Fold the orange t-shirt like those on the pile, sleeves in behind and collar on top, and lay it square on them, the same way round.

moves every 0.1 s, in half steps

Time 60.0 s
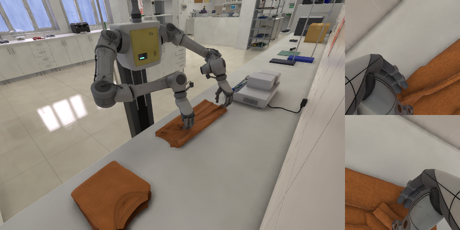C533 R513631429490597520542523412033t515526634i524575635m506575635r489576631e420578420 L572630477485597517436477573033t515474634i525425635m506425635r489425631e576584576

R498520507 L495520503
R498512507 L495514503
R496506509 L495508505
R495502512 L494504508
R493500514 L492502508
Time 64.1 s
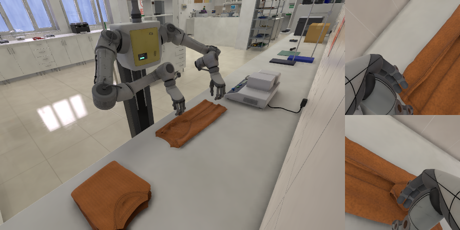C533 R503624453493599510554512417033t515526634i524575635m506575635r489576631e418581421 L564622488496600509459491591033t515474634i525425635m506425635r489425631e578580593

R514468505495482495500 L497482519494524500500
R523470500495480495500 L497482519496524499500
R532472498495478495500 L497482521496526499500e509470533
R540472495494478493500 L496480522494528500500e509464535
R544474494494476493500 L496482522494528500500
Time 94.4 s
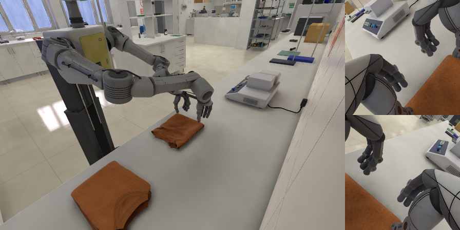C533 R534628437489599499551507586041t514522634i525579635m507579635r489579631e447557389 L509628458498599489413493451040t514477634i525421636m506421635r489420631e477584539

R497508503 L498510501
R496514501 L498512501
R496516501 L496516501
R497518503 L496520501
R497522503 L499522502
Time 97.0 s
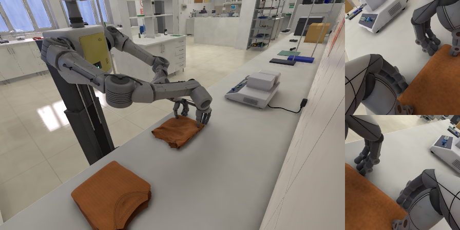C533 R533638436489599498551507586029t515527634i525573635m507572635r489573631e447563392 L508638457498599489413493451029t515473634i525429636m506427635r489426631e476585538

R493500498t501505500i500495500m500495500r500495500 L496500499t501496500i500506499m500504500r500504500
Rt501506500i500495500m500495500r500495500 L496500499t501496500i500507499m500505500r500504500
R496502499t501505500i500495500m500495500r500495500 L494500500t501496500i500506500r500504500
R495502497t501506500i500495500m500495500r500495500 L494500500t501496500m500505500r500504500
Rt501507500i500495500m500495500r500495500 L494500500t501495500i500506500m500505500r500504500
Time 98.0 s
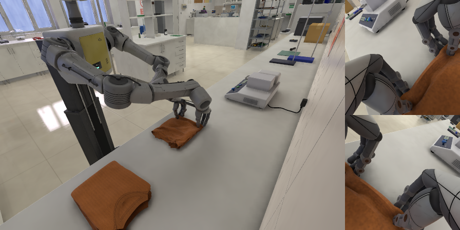C533 R532638435489599498550507586008t516534635i526559637m507558636r489557631e446563390 L506638456498599489413493451009t516466635i526442637m506439636r489438631e477583538

Ri499492498m499493499r500495500 Li499504498m500507499r500504500
Rt501504499i499495498m499496499r500496500 Lm500508498r500504500
Rt502521494i497490496m499495497 Lt502488497i498507497m500504497r500506500
Rt505537485i495481491m499490494 Lt503471490i496517494m500508495r500507500
Rt507549475i494476487m499486492 Lt506457479i493526488m499512492
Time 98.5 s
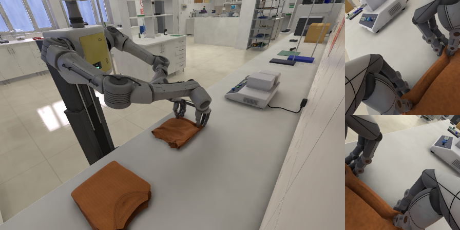C533 R532638435489599498550507586003t516535635i524552635m506555636r489552631e446563390 L506638456498599489413493451003t516463635i527444636m507443636r489446631e477583538

Rt507548475m499486492 Lt506455475i491528486m499514492
Rt507546475i494474486 Lt506455475m498515492
Rt507546474m497484491 Lt506456475i491528485
Rt507547474i493473485m495483491 Lt506455475m495516492
R496498499t507547474 L498498501t506455475
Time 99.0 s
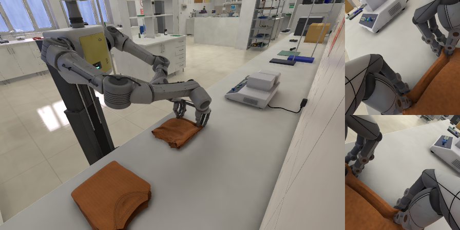C533 R532638435489599498551507586001t516538634i525553635m509556636r489552632e446563390 L506638456498599489413493451001t517461634i526445636m510443636r489449631e477583538

R496492499502500499500t507547474 L496492501502500499500t506455475
R497482497503500497500t507547474 L496482499503500497500t507454475m495517491
R497470495505500495500t507547474 L493470498505500495500t507454475e513470488
R492458494507500494500t507547474 L491460496507502494500t507454475e520450482
R490450492507500494500t507547474 L490452494507502494500t507454475e521442478
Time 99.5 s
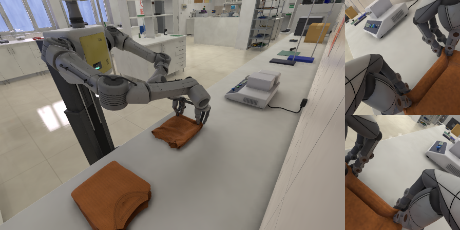C533 R531632434492600502551502586001t516538634i525553635m509557637r489552632e443561385 L505632455502600492413498451001t517460634i526445636m509443637r489449631e479578535

R489448490507500494500t507547474 L487448491507500494500t507455475e519438472
R488446487509500494500t507547474 L487448489509500494500t507455474e516438467
R488448485509500494500t507547474 L486450487509500494500t507455474m497518490e512438466
R485452483509500494500t507546474 L484454486507500496500t507455474e509436464
R486460487507500494500t507546474i492473485 L485462490507500496500t507455474e506442467
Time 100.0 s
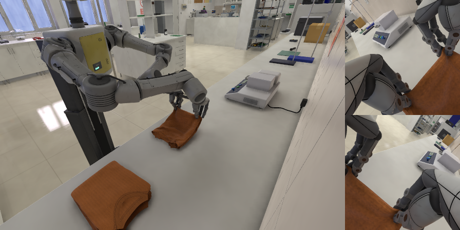C533 R529620430498600509551493586001t517538634i525553635m509557637r489552632e437556376 L502619452508600499413506451000t517460634i526445636m505445636r489449631e483561527

R489468490t507546474 L488470493505500497500t506455474e503450472
R492478494501500498500t507546474m496481490 L493480496t506455474e502464483
R495486497501498498500t507547474 L496488499502500499500t506455474e501474487
R498492499t507547474 L496494501t506455474e500486492
Rt507547474 Lt506455474
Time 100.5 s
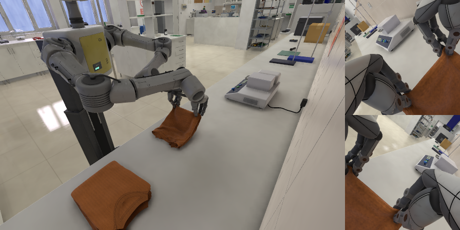C533 R527615428500599512550490586001t517538634i526553635m506557637r489552631e434555373 L501615450510600502413510451000t517460634i526445636m504445636r489449631e484552523

Rt507547474 Lt506455474
Rt507547474 Lt506455474
Rt507547474 Lt506455474
Rt507547474 Lt506455474
Rt507547474 Lt506455474
Rt507547474 Lt506455474
R498496501t507547474 L497496503t506455474e499494498
R496494501t507547474 L496492501t506455474e500482494
R494488500502500499500t507547474 L494488500t506455474e501474487
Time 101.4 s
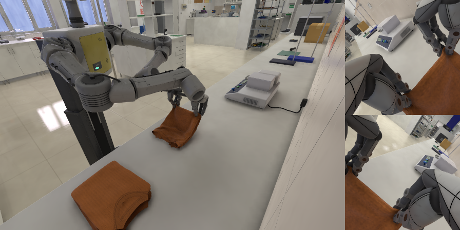C533 R527614428500599512550490586001t517538635i526553635m506557637r489552631e434554373 L501614450509600502413509451000t517460634i526445636m504445636r489449631e484550523

R493484498t507547474 L493486498501500498500t506455474e499474488
R492478494501502498500t507547474 L493480496503500497500t506455474e496472486
R490476492503502497500t507547474 L490474494t506455474e495466483
R489472490503500497500t507547474 L488470493503502497500t506455474e495454481
R489466490503500497500t507547474 L487466491503502497500t506455474e493448473
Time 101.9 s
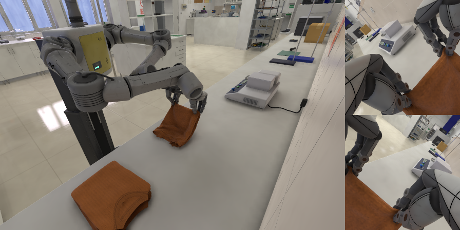C533 R525609426502599515550486585000t517538635i526553636m506557637r489552631e431552370 L499608447512599505413513452000t517460634i526445636m504446636r489449631e483540518

R487460491503500497500t507547474 L487462491503502497500t506455474
R487454489503502497500t507547474e496496493 L487456491503502497500t506455475e487436475
R489452489503502497500t507547474e488478487 L490452492503502497500t506455475e484422471
R489450490503502495500t507547474 L492450494505502497500t506455475e481428476
R494450493503504497500t507547474 L495452497t506456474e483440484
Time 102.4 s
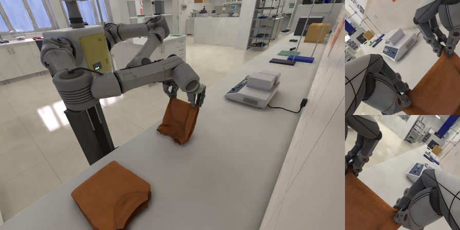C533 R522597423506598518552482584000t517539635i526553636m506557637r489552631e426547365 L497597445515598508413517454000t517459634i526444636m504445636r489449631e480523512

R497450495t507547474 L500450500502504499500t506456474e488446493
R499450496501504498500t507547474 L503450503502506499500t506456474e489448499
R499448496501508498500t507547474 L503450503502508499500t506456474e486442502
R497448495502510499500t507547474 L503450503502510499500t506456474e489450507
R494448493500512500500t507547474 L503448505499512498500t506456474
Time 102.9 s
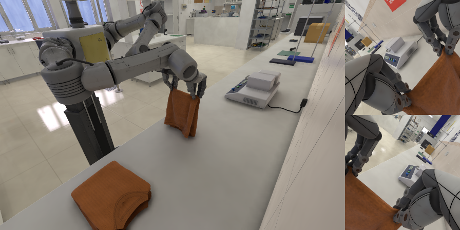C533 R522584420508598519557480580000t517539635i526553636m506557637r489552631e423541362 L498584444517598509410519461000t517459634i526444636m504445636r489449631e476507512

R495452495500514500500t507547474 L506452507499514498500t506456474
R495456495500514500500t507547474 L506458509500514500500t506456475
R495460495500516500500t507547474 L508462508500516500500t506456475
R495466495500518500500t507547474 L511466510500518500500t506456475
R496470499500520500500t507547474 L516468512501520502500t506456474
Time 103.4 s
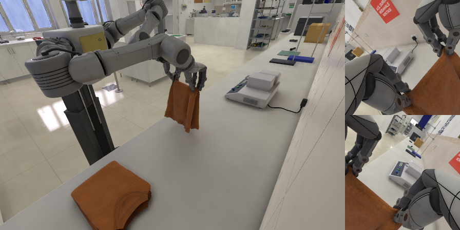C533 R521574418511598518569480570000t517539635i526553636m506557638r489552631e419534360 L501574446518598506405519475000t517459634i526444636m504446636r489449631e477500520

R500468500498522501500t507547474 L521470517499524502500t506456475
R501472504498526501500t507547474 L528472521497526503500t506456475
R502476506499528502500t507547474 L531476525497526503500t506456475
R500478506499526502500t507547474e501478502 L531480523499528502500t506456475e520508561
R500482506499526502500t507547474 L530484519499528502500t506456475
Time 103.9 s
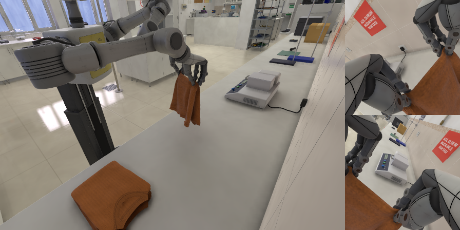C533 R522568419513598514584482552000t517539635i526553636m506557637r489552631e416528359 L509568450516599501401516498000t517459634i526444636m504446636r489449631e482498535

R497486505499526502500t507547474 L529488517499526502500t506456475
R495490505499526502500t507547474 L527490518499526502500t506456475
R495490505499526502500t507547474 L525490516499526502500t506456475
R495492505499524502500t507547474 L523492515499524502500t506456475
R494492508499522502500t507547474 L522494513499522502500t506456475
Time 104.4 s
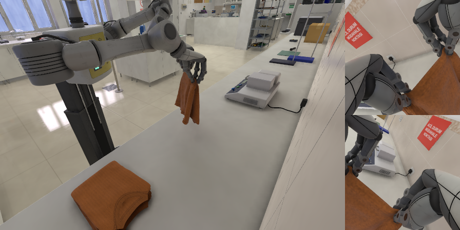C533 R522565419513599510594485531000t517539635i526553636m506557637r489552631e416526359 L516565453514599497403514521000t517459634i526444636m504446636r489449631e484499548

R494494508499520502500t507547473 L520496511499520502500t506456475
R495496505498518501500t507547473 L517496510499518502500t506456475
R495496505500514500500t507547473 L513496509498516501500t506456475
R495496505501510502500t507547474 L510498508498512501500t506456475
R495498503499508502500t507547474 L508500506499508502500t506456475e501504510
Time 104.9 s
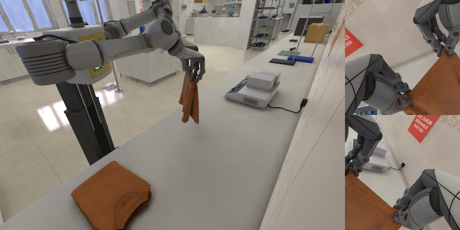C533 R521565420513599508597486518000t517539635i526553635m506557637r489552631e417526359 L520565454511599494407513534000t517459634i526444636m504446636r489449631e485501555

R497498503498506501500t507547474 L505500505499506502500t506456475
R497498503500504500500t507547473 L502498506500504500500t506456475
Rt507547473 Lt506456475
Rt507547473 Lt506456475
Rt507547473 Lt506456475
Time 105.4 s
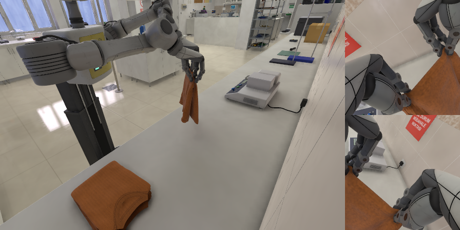C533 R521565420513599507598486515000t517539635i526553636m506557637r489552631e417526360 L521565454511599494408512537000t517459634i526444636m504446636r489449631e485501556

Rt507547474 Lt506456475
Rt507547474 Lt506456475
Rt507547473 Lt506456475
Rt507547473 L499498502t506456475
Rt507547473 Lt506456475
Rt507547473 Lt506456475
Rt507547473 Lt506456475
Rt507547473 Lt506456475
Rt507547473 Lt506456475
Rt507547473 Lt506456475 B498497493
Rt507547473 Lt506456475 B495492481
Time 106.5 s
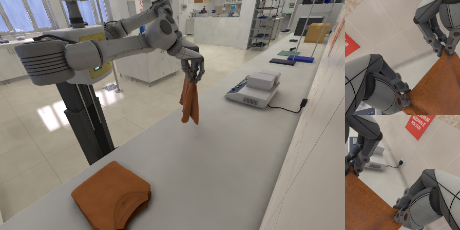C533 R519565418512599507598487514000t517539635i526553636m506557637r489552631e416526359 L520565452511599493408512538000t517459634i526444636m504446636r489449631e485501554

Rt507547473 Lt506456475 B492485467
Rt507547473 Lt506456475 B488479454
Rt507547474 Lt506456475 B484474443
Rt507547474 Lt506457475 B482471434
Rt507547473 Lt506457475 B481469429
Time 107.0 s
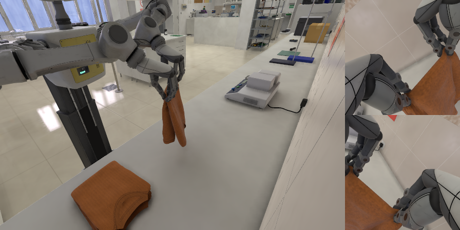C533 R487565377514599505599486494000t517539635i526553636m506557637r489552631e379526342 L495565410509599492418512555000t517458634i526444636m504446636r489449631e482501522

Rt507547473 Lt506457475 B480468426
Rt507547473 Lt506457475 B479468427
Rt507547474 Lt506457475 B480469430
Rt507547474 Lt506457475 B483472437
Rt507547474 L502498508t506457475 B486476445
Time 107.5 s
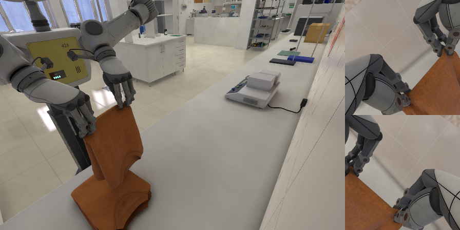C533 R436565336515599501594486469000t517539635i526553636m506557637r489552631e321526329 L451565366507599490435512575000t517458634i526444636m504446636r489449631e468501476

Rt507546474 Lt506457475 B489482457
Rt507547473 Lt506457475 B492488471
Rt507547473 Lt506457475 B496494486
Rt507547473m499481489 Lt506457475
Rt507546473 Lt506457475
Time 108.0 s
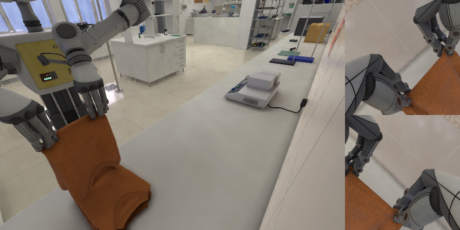C533 R421565328515599500592486462000t517539635i526553636m506557637r489552631e301526329 L439565356506599489440512579000t517458634i526444636m504446636r489449631e461501462

Rt507546474 Lt506457475
Rt507546474 Lt506457475
Rt507547474 Lt506457475
Rt507547474 Lt506457475
Rt507546474 Lt506457475
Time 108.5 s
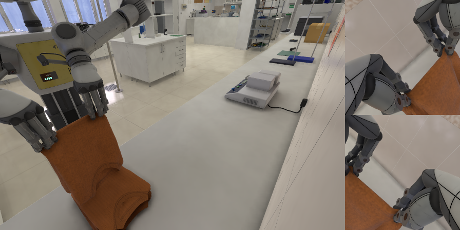C533 R420565327515599500592486462000t517539635i526553636m505556637r489552631e301526329 L438565356506599489440512579000t517458634i526444636m504446636r489449631e460501461

Rt507546474 Lt506457475
Rt507546474 Lt506457475
Rt507546474 Lt506457475
Rt507546474 Lt506457475
Rt507546474 Lt506457475
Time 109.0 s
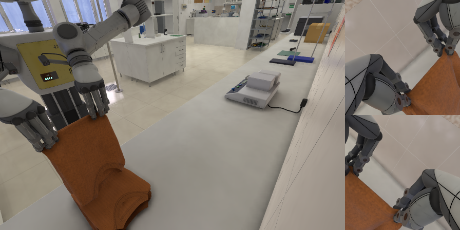C533 R421565327515599500592486462000t517539635i526553636m505556637r489552631e301526329 L439565356506599489440512579000t517458634i526444636m504446636r489449631e460501462

Rt507546474 Lt506457475
Rt507546474 Lt506457475
Rt507546474 Lt506457475
Rt507546474 Lt506457475
Rt507546474 Lt506457475
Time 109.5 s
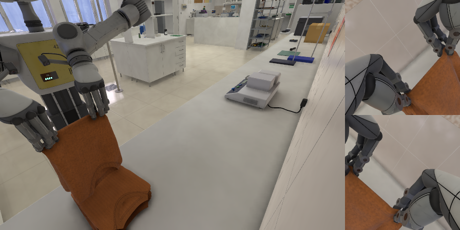C533 R421565327515599500592486462000t517539635i526553636m505556637r489552631e301526329 L439565356506599489440512579000t517458634i526444636m504446636r489449631e460501462

Rt507546474 Lt506457475
Rt507546474 Lt506457475
Rt507546474 L499498504t506457475
Rt507546474 Lt506457475
Rt507546474 Lt506457475
